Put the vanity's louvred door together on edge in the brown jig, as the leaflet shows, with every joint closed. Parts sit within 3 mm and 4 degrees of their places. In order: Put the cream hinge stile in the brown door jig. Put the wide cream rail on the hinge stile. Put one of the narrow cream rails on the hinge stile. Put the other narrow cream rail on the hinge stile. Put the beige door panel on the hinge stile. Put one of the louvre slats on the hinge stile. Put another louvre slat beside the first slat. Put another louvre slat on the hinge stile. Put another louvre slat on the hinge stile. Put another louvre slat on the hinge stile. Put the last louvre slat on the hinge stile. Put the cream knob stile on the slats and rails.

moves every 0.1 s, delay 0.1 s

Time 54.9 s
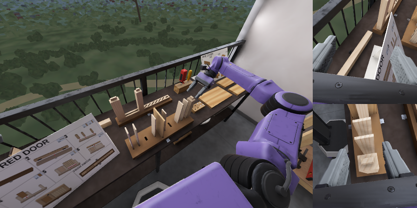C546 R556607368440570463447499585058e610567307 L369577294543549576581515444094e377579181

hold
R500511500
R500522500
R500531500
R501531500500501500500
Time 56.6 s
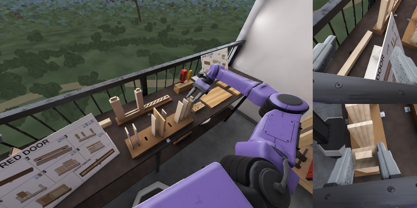C546 R557618368440571463447500585041e610569308 L369577294543549576581515444094e377579180

R490462515500507500500
R482465527500513500500
R475476538501519500500
R473489540500522500500
R476497537500524500500
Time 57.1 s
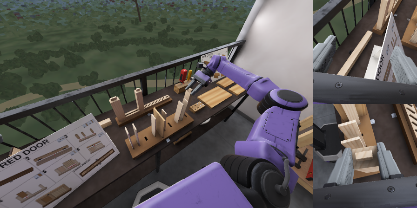C546 R551606377435571472460500592041e606566312 L369577294543549576581515444094e377579181

R480499530500525500500
R484500524501526500500
R486500520501526501500
R486500518501526501500
R487500518500526501500
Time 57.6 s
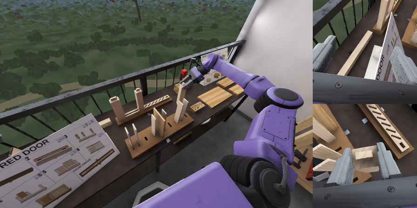C546 R543606388430571493491500600041e607566311 L369577294543549576581515444094e377579181

R487500518500526500500
R488500518500526500500
R488500517500526500500
R489500517501525500500
R489500517501525500500
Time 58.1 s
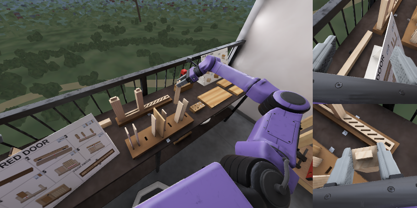C546 R538606395432571519527500596041e610567308 L369577294543549576581515444094e377579181

R489500517501525500500
R489500517500526501500
R490500516500526501500
R490499516500525500500
R487500521501525500500
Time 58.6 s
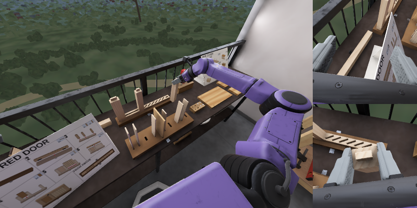C546 R533606403445571544562500578041e609566309 L369577294543549576581515444094e377579181

R481500531501524500500
R478501537501522500500e467489526
R478501536500517500500
R483502527500512500500
R491501515
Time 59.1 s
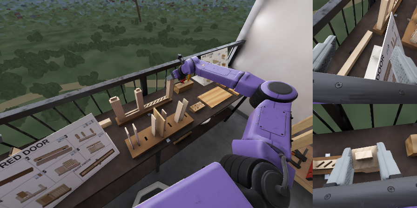C546 R527607415459571558582500558041e600562316 L369577294543549576582515444094e377579180

hold
hold
hold
hold
hold
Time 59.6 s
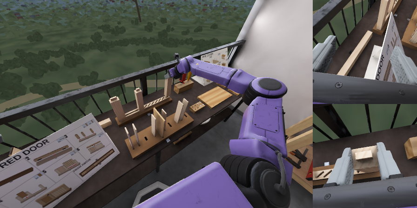C546 R524607418462571560585500553041e595561319 L369577294543549576581515444094e377579181

R499501501
R499502501
R500504501
R500506500
R500507500
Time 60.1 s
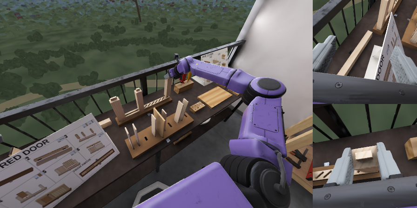C546 R524608419462571560585500553041e595561319 L369577294543549576581515444094e377579181

R500508499
R500507499
R500507499
R500507500
R500507500
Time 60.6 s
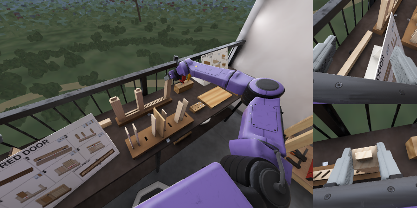C546 R524611419462571560585500553041e595562319 L369577294543549576581515444094e377579181

R500507500
hold
hold
hold
hold
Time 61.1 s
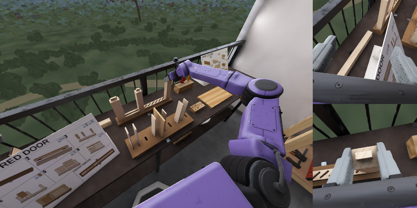C546 R524613419462571560585500553041e595563320 L369577294543549576581515444094e377579181

R500501500500500500517
R500498500
R500487500
R500474498500500500497
R496464489
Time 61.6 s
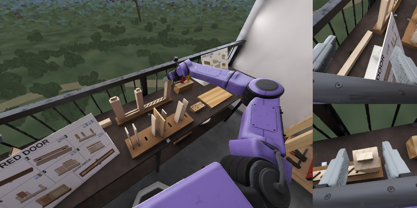C546 R524611419462571560585500553058e595563319 L369577294543549576581515444094e377579180

R492463476499500500495
R487475460499500499500
R484488448499500499495
R481499440499500499500
R480503438498500499495
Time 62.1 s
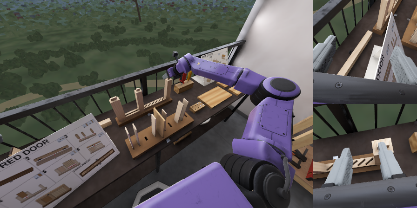C546 R520600406463571560585500553045e600559315 L369577294543549576581515444094e377579181

R479505437
R479504437498500499495
R479504436
R479505436498500499495
R479505436
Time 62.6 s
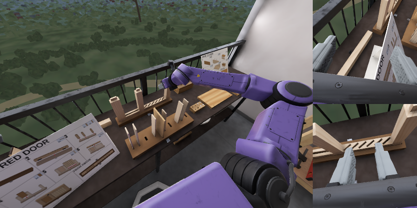C546 R510602377464573558585500553030e606559310 L369577294543549576581515444094e377579181

R479505436498499499500
R479508436
R480510439
R483511449499500500500
R487510461499500500497
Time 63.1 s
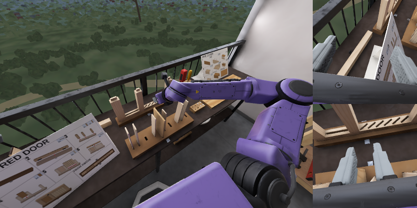C546 R502605352464574557585500553030e605556310 L369577294543549576581515444094e377579181

R493507477
R497504489
hold
R500501499
hold
hold
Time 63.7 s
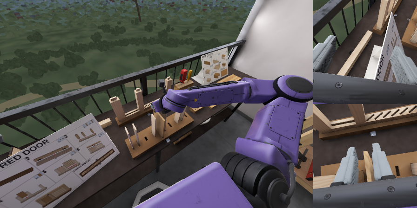C546 R500607346464574557585500553027e603555311 L369577294543549576581515444094e377579181

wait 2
R500508500
R500516500
R499522500
R499523500
R500517500
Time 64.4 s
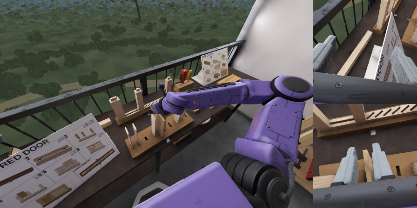C546 R500611346464574557585500553027e602555312 L369577294543549576581515444094e377579181

hold
hold
hold
hold
R500500500500500500473
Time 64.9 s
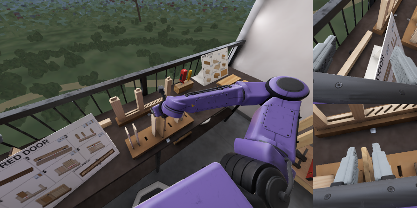C546 R500615346464574557585500553027e602557313 L369577294543549576581515444094e377579181

hold
hold
hold
R500494499
R500484499
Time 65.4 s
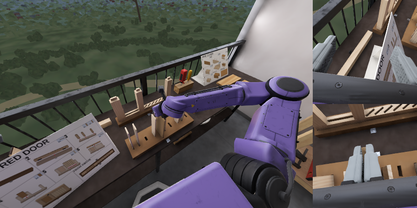C546 R500615346464574557585500553007e602557313 L369577294543549576581515444094e377579181

R496471504500498500500
R491458511500495500500
R481459522500490500500
R469472534501484501500e486493509
R461487537501479501500e479499516
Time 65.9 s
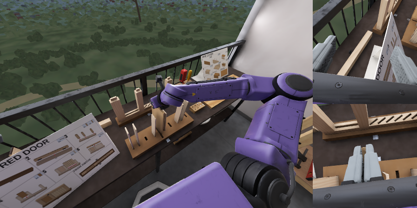C546 R495601352459575553579500561007e600552313 L369577295543549576581515444094e377579181

R459497533500476501500
R460499521500475501500
R462500509500475501500
R463499500501475501500
R464500496501475500500
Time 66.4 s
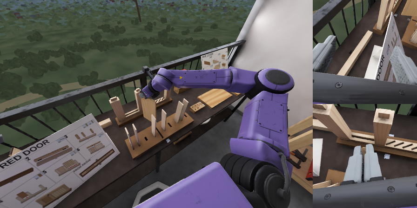C546 R480601360445574538557500582007e592553318 L369578294543549576582515444094e377579180

R464500496501475500500
R465501496500475500500
R465501495500475501500
R465501495500475501500
R464501497500475501500
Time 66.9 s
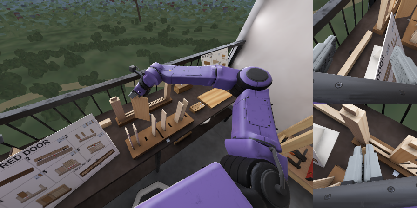C546 R464601359434574515521500598007e580555325 L369578294543549576582515444094e377579180

R462500503500475500500
R461501516500479500500
R460501533500484500500
R466502536500486501500
R478501525500484501500
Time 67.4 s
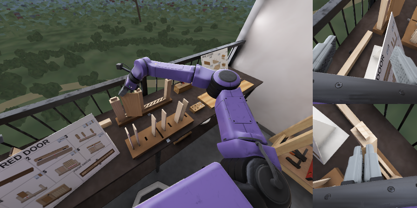C546 R448601366433574495493501600007e559561330 L369578294543549576582515444094e378579180

R490501510501480501500
R498500499501477501500
R501500495501476500500
R502500493500476500500
R501500494500478500500
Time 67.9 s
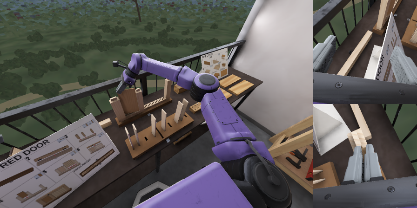C546 R445602368437574477466500594007e548564331 L369578294543549576582515444094e377579181

R501501495500482500500
R501500497500487500500
hold
hold
hold
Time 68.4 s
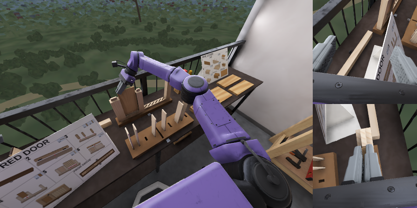C546 R446602367443574464447500585007e538565329 L369578294543549576581515444094e377579180

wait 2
R501502500
R502503500
R502505500
R501506500
R500507500
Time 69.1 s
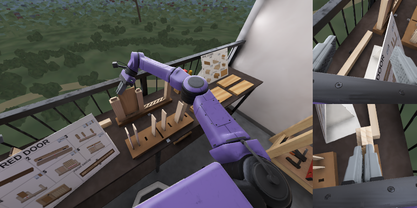C546 R446603367443574464447500585007e539566329 L369578294543549576581515444094e377579180

R500507499
R500507499
R501508500
R501507500
R501507500
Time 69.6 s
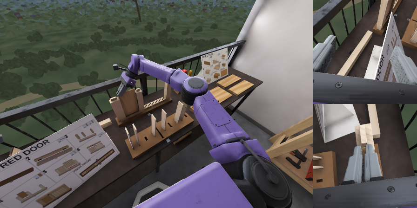C546 R446607367443574464447500585007e539567329 L369578294543549576581515444094e377579180

R500507500
R500507500
R500506500
hold
hold
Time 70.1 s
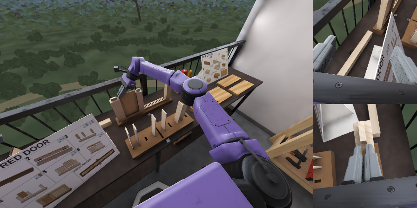C546 R446609367443574464447500585007e539569329 L369578294543549576581515444094e377579180

R500501500500500500521
R500498500
R500483500
R500469500
R501470500
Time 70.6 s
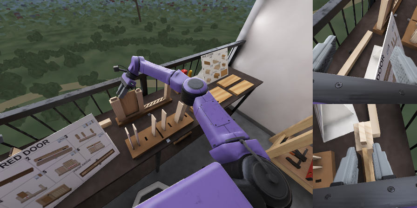C546 R446607367443574464447500585028e539568329 L369578294543549576581515444094e377579180

R501482499
R500493499
hold
hold
hold
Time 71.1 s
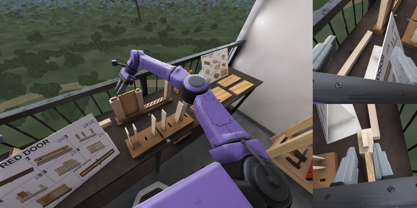C546 R446601367443574464447500585028e539565329 L369578294543549576581515444094e377579180

B500500495
B500500481
R501500501 L501500501 B500500463
R503501502 B500500447
R504501503 B500500439
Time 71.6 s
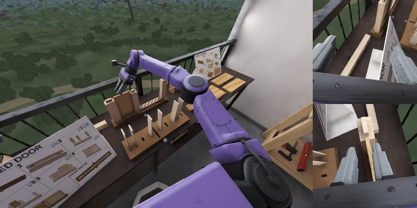C546 R447601367443574464447500585028e539565329 L369578295543549576582515444094e378579181

L503499502 B500500439
B500500448
B500500463
R498499498 L498500498 B500500482
hold
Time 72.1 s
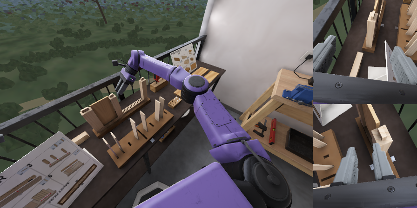C546 R447601367443574464447500585028e538565328 L369578295543549575581515444094e377579180

R497500498 L498500497
L499500498
hold
hold
R500501494500505501500
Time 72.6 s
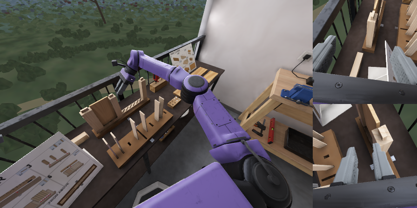C546 R446601367443574464447500585028e538565329 L369578294543549576581515444094e377579181

R498501486500510502500
R497501476500516503500
R497500470500521504500
R497500467500523504500
R496500465500525505500
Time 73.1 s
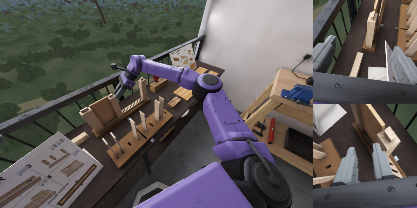C546 R445601359435572476464498593028e551565331 L369578294543549576581515444094e377579180

R496500465499525505500
R496500464499525505500
R496501465499524505500
R497501465500524505500
R497501465499525505500
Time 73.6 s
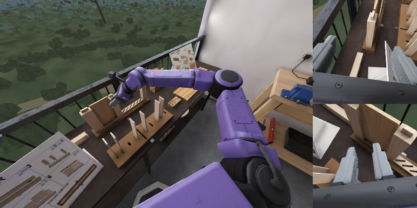C546 R443602344426567504502496600028e566557329 L369578294543549576581515444094e377579180

R498501464499525505500
R498501464499525505500
R498501465499525505500
R498500466500525505500
R498500467500525506500
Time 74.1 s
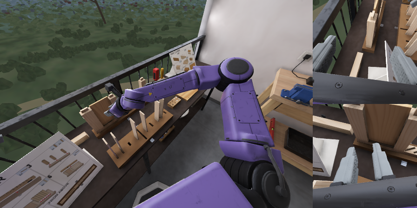C546 R443602331427563526533498595028e564548326 L369578294543549576581515444094e377579181

R499499467500525506500
R499500465500525506500
R499503457500523505500
R498507450500519504500
R498509452501513503500
